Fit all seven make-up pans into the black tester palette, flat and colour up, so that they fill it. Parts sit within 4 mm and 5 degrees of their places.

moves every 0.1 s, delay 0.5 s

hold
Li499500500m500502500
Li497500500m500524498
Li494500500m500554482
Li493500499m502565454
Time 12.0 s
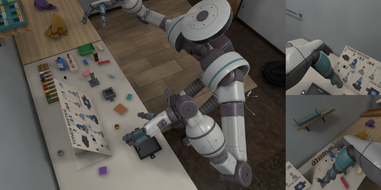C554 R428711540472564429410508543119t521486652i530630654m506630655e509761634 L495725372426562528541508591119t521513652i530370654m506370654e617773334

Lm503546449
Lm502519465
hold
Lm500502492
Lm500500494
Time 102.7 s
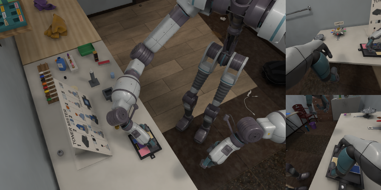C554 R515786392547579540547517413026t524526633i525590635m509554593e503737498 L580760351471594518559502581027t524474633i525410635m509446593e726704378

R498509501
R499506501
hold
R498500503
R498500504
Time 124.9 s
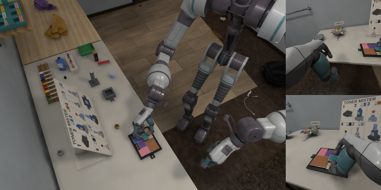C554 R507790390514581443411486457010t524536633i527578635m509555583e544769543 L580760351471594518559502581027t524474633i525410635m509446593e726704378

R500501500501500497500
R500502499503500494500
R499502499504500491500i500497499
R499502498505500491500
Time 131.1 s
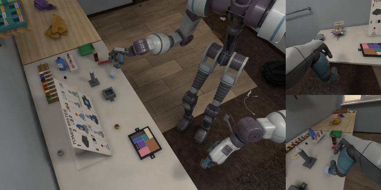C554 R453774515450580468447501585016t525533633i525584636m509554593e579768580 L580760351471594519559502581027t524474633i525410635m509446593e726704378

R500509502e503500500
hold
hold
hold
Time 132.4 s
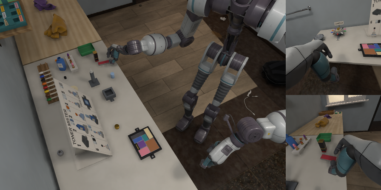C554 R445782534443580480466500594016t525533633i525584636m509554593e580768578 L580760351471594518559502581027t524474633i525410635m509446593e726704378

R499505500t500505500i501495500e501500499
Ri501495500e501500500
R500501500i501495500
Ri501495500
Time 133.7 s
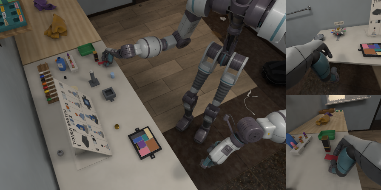C554 R434791534443579480467500594010t525536633i526578635m509554590e574769576 L580760351471594519559502581027t524474633i525410635m509446593e726704378

R509475477e492503490
R512471469e491504484
R515470461e490506477
R517472457t500503499e490507472
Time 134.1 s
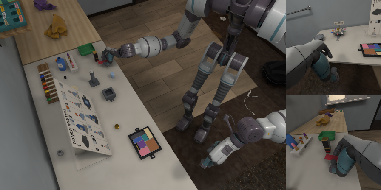C554 R434789535443579480467500594010t524536633i527578635m509554585e573769576 L580760351471594518559502581027t524474633i525410635m509446593e726704378

R519476453t500504499i501496499m500500499e491507469
R519477451i501495498m500500497e491506467
R520482450t501505498e492505465
R520486449i501494498m500501497e493505464
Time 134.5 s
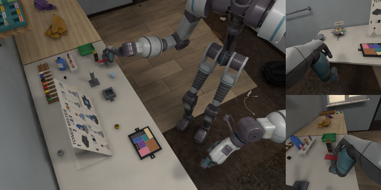C554 R438779526443579480467500594010t524536633i526578636m509555583e571770571 L580760351471594518559502581027t524474633i525410635m509446593e726704378

R520489448e495504463
R521492447t500507498e496503463
R521494447500499500500i501494497e498502464
R521496447501499501500t500506498e500501466
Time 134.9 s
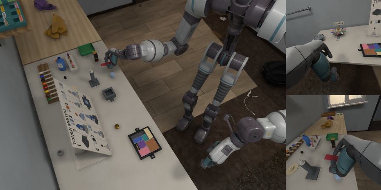C554 R445770510442579480467500594010t524536633i526578636m509555582e568773559 L580760351471594518559502581027t524474633i525410635m509446593e726704378

R521498448501498501500t501505498i501495498e502501468
R521500448501497502500t501503499i500497499m500499501e503500470
R522501448502497502500m500499502e503500470
R522499447502497503500m500499503e503498469
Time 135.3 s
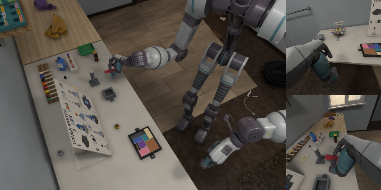C554 R455764487442579480467500594011t524536633i527577636m509556579e566775544 L580760351472594518559502581027t524474633i525410635m509446593e726704378

R521501447502497502500m500500503e504497469
R521503448502497502500e505496469
R522505448502497502500e505496470
R522507448501497503500e503496472
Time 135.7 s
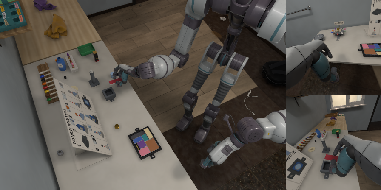C554 R464763466441578481465497594011t524536634i527577636m509556579e567775531 L580760351472594519559502581027t524474633i525410635m509446593e726704378

R522509447501497503500e494495476
R521512448501497502500e489493478
R520515450502496502500t501504498i501496498e488492478
R521518451502496502500t501505498i501495498m500500499e487492478
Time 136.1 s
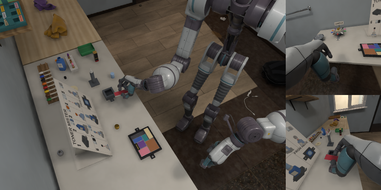C554 R472763447439577481462493592010t524536634i526577636m509555582e568774518 L580760351471594518559502581027t524474633i525410635m509446593e726704378

R521523452501496502500m500500498e483491478
R520525454501497502500t500506498i501494497m500500497e483490478
R516525462e486490480
R512523472500498500500e489492484
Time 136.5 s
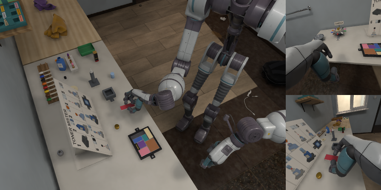C554 R483767423436574481459488591010t524536634i526577636m509555583e567771507 L580760351471594518559502581027t524474633i525410635m509446593e726704378

R507516482t501507497m500501499e494495490
R504511490e499497494
R503506495
Rt500505498i500496498
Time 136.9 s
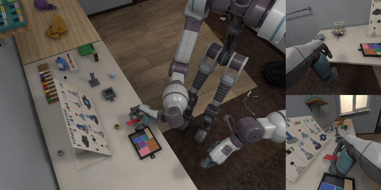C554 R491776404433572480456483588010t525536634i526577636m509555581e561767497 L580760351471594518559502581027t524474633i525410635m509446593e726704378

Rt500503499i500497499m500499501
Rm500499503
Rm500499503
Rm500500503
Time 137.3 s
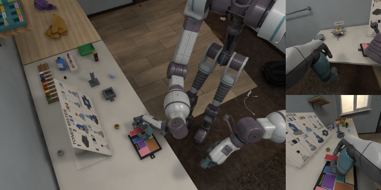C554 R495784395433571480456483588011t524536634i526577636m509556579e559765492 L580760351472594518559502581027t524474633i525410635m509446593e726704378

hold
hold
R500502500499500497500e497500501
R500505500498500494500e496500502
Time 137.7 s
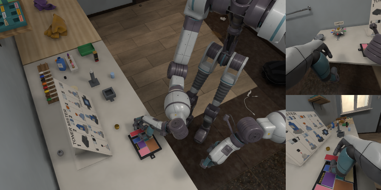C554 R495784395433572480455483588010t524536634i526577636m509555580e559765491 L580760351471594518559502581027t524474633i525410635m509446593e726704378

R500506500497500492500e498500501
R500506500497500493500
R501507500498500495500
R501508501
R500506500
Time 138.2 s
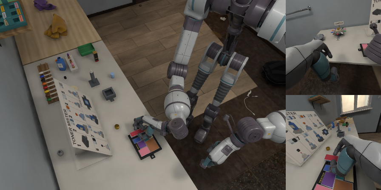C554 R495784395434572479455484588010t524536634i526577636m509555583e559765491 L580760351471594518559502581027t524474633i525410635m509446593e726704378

hold
R501501499
hold
R502500499e496499500
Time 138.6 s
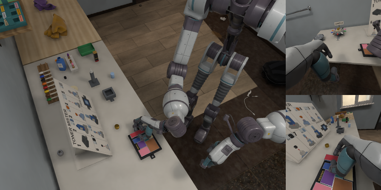C554 R495787395441577477454492588010t524536634i526577636m509555583e559765492 L580760351471594518559502581027t524474633i525410635m509446593e726704378

R502500500e492499501
R500500500497500497500e495500503
R499501501495500494500
R498501502492500492500
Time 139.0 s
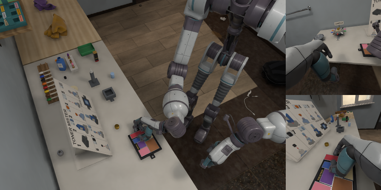C554 R496789395442578477454492588010t524536634i526577636m509555583e559765492 L580760351471594518559502581027t524474633i525410635m509446593e726704378

R499502503491500491500
R499501502494500494500
R499500500
hold
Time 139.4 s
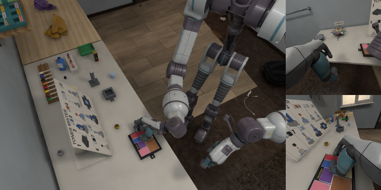C554 R496789395443578476454494588010t524536634i526577636m509555583e557765493 L580760351471594519559502581027t524474633i525410635m509446593e726704378

hold
hold
hold
R501500500t500502499i500498499
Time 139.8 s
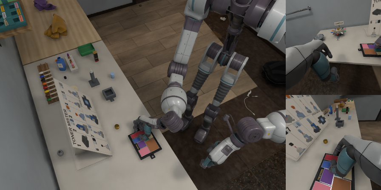C554 R496790395451581467454508588010t524536634i526577636m509555583e560766495 L580760351471594519559502581027t524474633i525410635m509446593e726704378

Rt500501500i500499500
Rt500499500i500501500
R500499500
R500497500t500498500i500502500
R500495500t500496500i499506500m500499504
R500493500i499506499m500499506
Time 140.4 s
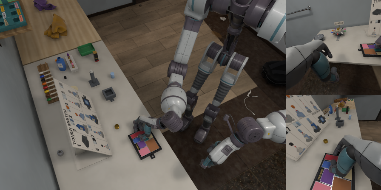C554 R496790395451581467454508588010t524536634i526577636m509555583e560766495 L580760351471594518559502581027t524474633i525410635m509446593e726704378

R500492500t500499500m500500507
Rm500500505
R500498500m500500503
Rm500500502
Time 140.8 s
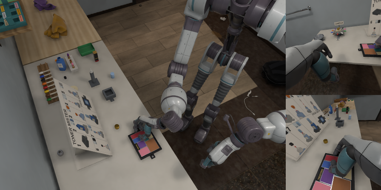C554 R496790395451581467454508588012t524535634i526578636m509555583e560766495 L580760351471594518559502581027t524474633i525410635m509446593e726704378

hold
R500499500
R500494500
R501489501e495499500
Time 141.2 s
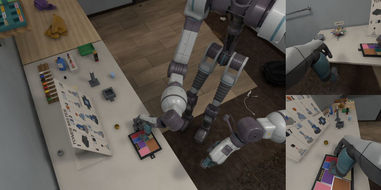C554 R496787395452581467454508588017t524532634i525584635m509554591e559766494 L580760351471594518559502581027t524474633i525410635m509446593e726704378

R504485502
R508483505t500498500i500502500
R512477507t500495500i499505500e513502499
R515471509t500492500i499508500e529504495
R518466510t497490506i498510506e542503490
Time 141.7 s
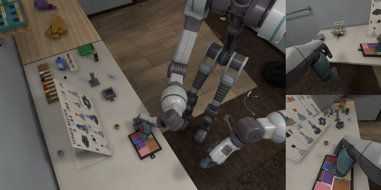C554 R496785395451581467454508588017t524532634i525584635m509554593e559766494 L580760351471594519559502581027t524474633i525410635m509446593e726704378

R520464511t496489512i497510511e547502488
R520463511t497489515i497510515e546499487
R520465512t500493511i499503510e542497487
R517469510t501497506i500502505e534495489
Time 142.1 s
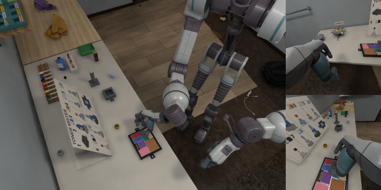C554 R500777397452581467454508588022t524529634i525588635m509554593e560766494 L580760351471594518559502581027t524474633i525410635m509446593e726704378

R513475508t501498503i500501502e526495490
R509483505t500499501e518496493
R506491503t500501500e511498496
R503495501t500500499e505499498
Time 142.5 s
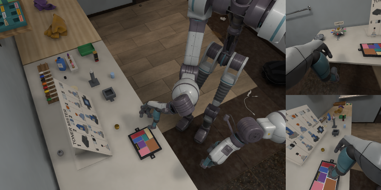C554 R508762401453581466453509588043t520515648i521602650m509554593e578767490 L580760351471594519559502581027t524474633i525410635m509446593e726704378

Rt500499500
R500500500t500499500
hold
hold
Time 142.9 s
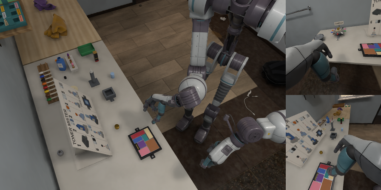C554 R514753404452581467453509588046t522512652i521603653m509554593e589765487 L580760351471594519559502581027t524474633i525410635m509446593e726704378

hold
hold
hold
hold
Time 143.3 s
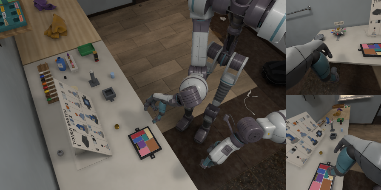C554 R514752404452581467453509588046t521512652i521603653m509554593e591765486 L580760351471594519559502581027t524474633i525410635m509446593e726704378

hold
hold
hold
hold
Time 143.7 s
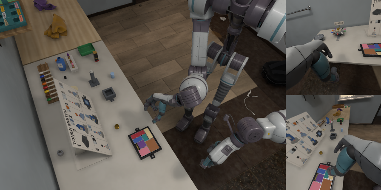C554 R514752404452581467454509588046t521512652i521603653m509554593e591765486 L580760351471594518559502581027t524474633i525410635m509446593e726704378

hold
hold
hold
hold
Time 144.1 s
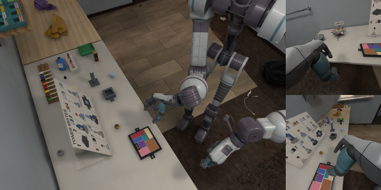C554 R514752404452581467454509588046t522512652i521603653m509554593e591765486 L580760351471594518559502581027t524474633i525410635m509446593e726704378

done
